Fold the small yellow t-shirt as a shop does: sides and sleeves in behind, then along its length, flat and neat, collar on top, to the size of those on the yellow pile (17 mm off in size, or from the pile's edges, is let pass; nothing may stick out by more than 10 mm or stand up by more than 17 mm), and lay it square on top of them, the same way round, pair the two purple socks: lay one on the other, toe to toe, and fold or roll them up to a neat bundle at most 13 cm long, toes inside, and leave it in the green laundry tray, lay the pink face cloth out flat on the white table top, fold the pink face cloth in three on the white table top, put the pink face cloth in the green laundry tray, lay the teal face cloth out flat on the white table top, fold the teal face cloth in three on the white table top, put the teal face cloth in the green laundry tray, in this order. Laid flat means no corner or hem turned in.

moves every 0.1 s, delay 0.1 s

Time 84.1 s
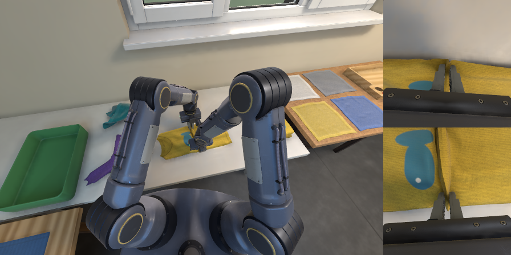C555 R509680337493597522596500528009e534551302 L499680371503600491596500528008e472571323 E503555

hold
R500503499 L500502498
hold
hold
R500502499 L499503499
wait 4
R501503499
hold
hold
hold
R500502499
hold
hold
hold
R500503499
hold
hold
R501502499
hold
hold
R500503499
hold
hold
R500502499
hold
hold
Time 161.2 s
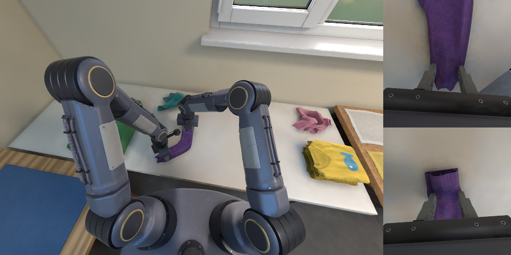C555 R496679366501600506599500488040e540572320 L466679326501600499545499410041e446547305 E503555

R500489499501499500500 L500489499500498501500
R501490499501497500500 L500489499501495500500
R503488499500496500500 L499487498500491500500
R504485499500495500500 L498484498500489500500
R504483499500493500500 L498485498500487500500
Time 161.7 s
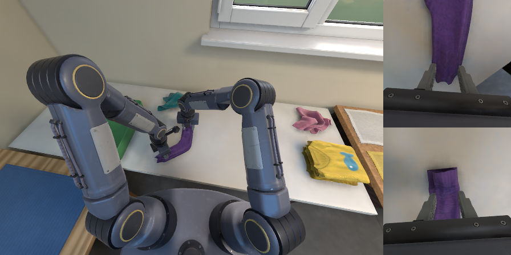C555 R496674366501600507600500492040e542569318 L466674325501600500551499414041e444544300 E503555

R504484498500492500500 L498488498500484500500
R506486498500489500500 L498493498500483500500
R507489498499486500500 L498497498500484501500
R508490499499485500500e515500501 L498499498500484501500
R509490499500485499500e515500501 L498500497500484500500
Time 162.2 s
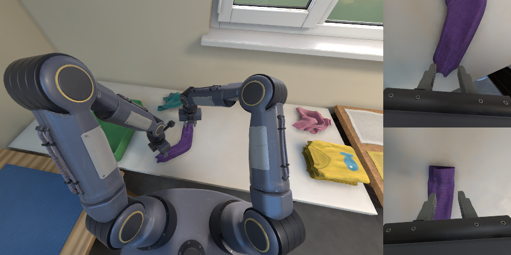C555 R499667365499600507600500510040e547565317 L464669325500600500572500431041e443540295 E503555

R510491498500485499500e514499500 L497500497500483500500
R510491498499485500500e513498499 L497499497500483500500
R512492498499485500500 L497499498500483500500
R512493498499485500500 L497499498500484500500
R513493498500485500500 L498500498500484500500
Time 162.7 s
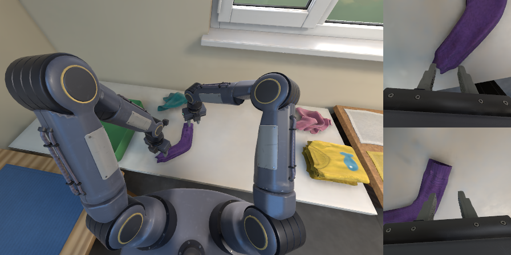C555 R504663365498600505593500536040e554564316 L463669324500600500589500455041e445540294 E503555

R513493499500485500500 L498500498500484500500
R513494498500485499500 L498499498500483500500
R513494499499485499500 L498499498500483500500
R513493499499485500500 L498499498500483500500
R514494499499485500497 L498500498500484500500
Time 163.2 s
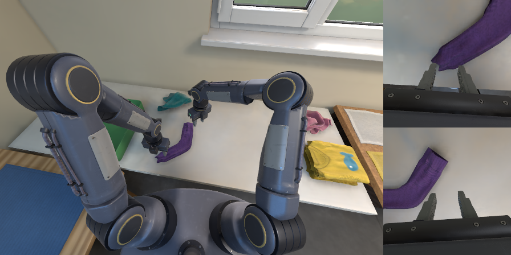C555 R510660365498600504580499560040e561563315 L461669323500600500599499484041e447539293 E503555

R514495498500485500500 L499500498500484500500
R514494498500485500500 L499500498500483500500
R513494498499485499500 L500499499500484501500
R513494498499485499500 L500500499500484501500
R513495499499486499500 L500503499500484500500
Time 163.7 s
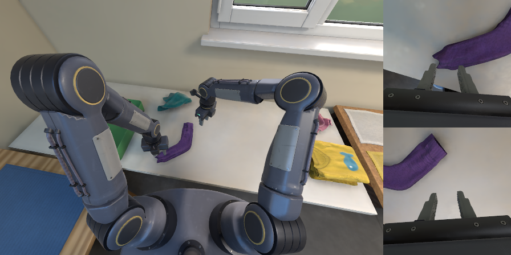C555 R517657364498600502561500580037e568563313 L461669323500600499599500514041e450539293 E503555

R514495499499487498500 L500505499500484500500
R513495499499487498500 L499506499500485500500
R511495499500489499500 L500506499501487500500
R509497499500492499500 L500505499501490500500
R506498499500495499500 L500503499500494500500
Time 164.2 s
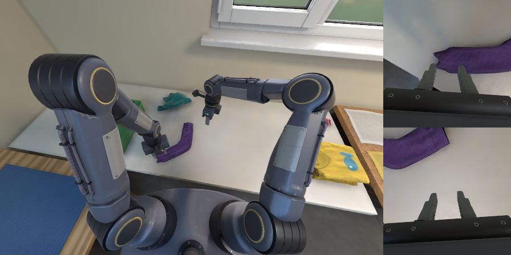C555 R524654364500600500540500592037e572562312 L461672323500600500592500540041e454540295 E503555

R503499499500497500500 L500502499500497500500
R501499499500499500500
R500499499 L500499499
hold
hold
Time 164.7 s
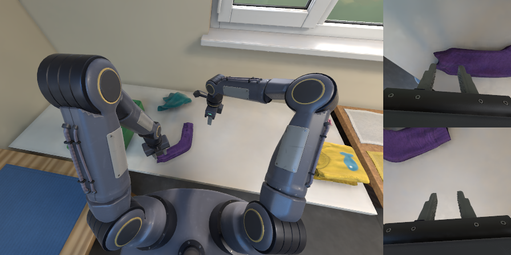C555 R526654364500600500535500594037e573562311 L461673323500600500589500546041e455541296 E503555

hold
hold
R499500499
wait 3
L500501499
L501503499
L501505499
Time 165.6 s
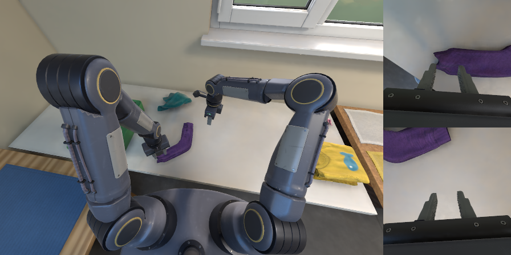C555 R525654364500600500535500594037e573562311 L461673323500600500589500546041e455541296 E503555

L501506500
L500506500
L500505500
L501505499
L501505499
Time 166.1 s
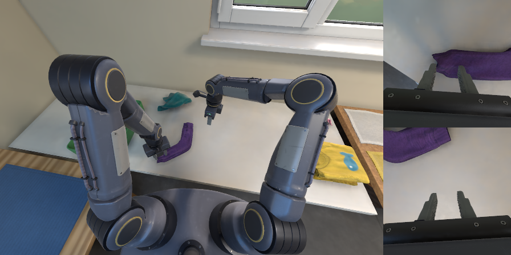C555 R525654364500600500535500594037e573562311 L461676323500600500589500546041e456543299 E503555

L501505499
L501505500
L501506500
L500506500
L500505500
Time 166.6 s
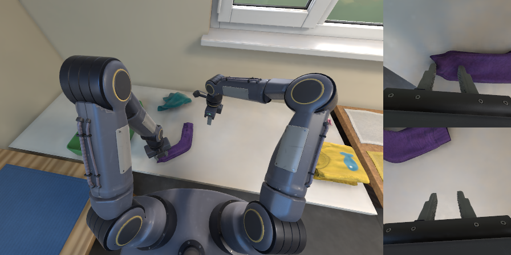C555 R525654364500600500535500594037e573562311 L462679323500600500589500546041e457545302 E503555

L501505500
L501504499
L500499499
hold
hold
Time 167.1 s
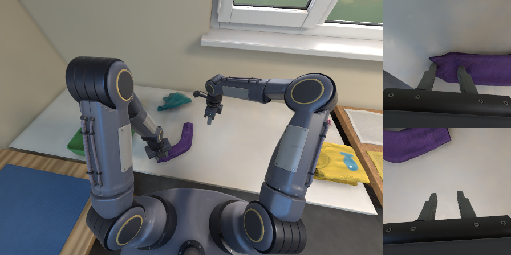C555 R525654364500600500535500594037e573562312 L462680324500600500589500546040e457546304 E503555

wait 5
L500501499
hold
L500501499500500500493
L501501500
L503501501500500500490
L504502501500500500493
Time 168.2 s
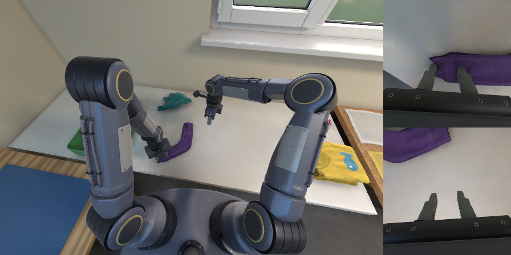C555 R525654364500600500535500594037e573562311 L462681324500600500589499546035e457546304 E503555

L504501501500500500490
L503501500
L503502500499500501494
L504501501
L503501501500500500493
